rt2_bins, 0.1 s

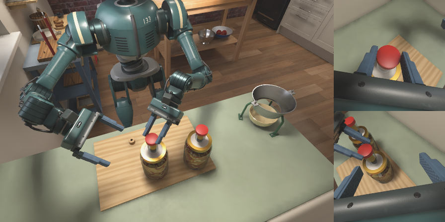R 584 -190 1110, 40 70 -59, 87 -50 0, 108. L 567 -67 1058, 46 -67 -58, -82 -57 0, 43. Base. Camera 892 -128 1567, -62 22 -76, 35 94 -1

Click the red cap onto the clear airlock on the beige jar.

0 128 128 128 128 128 128 5 128 128 127 128 128 128 197 128 128 128
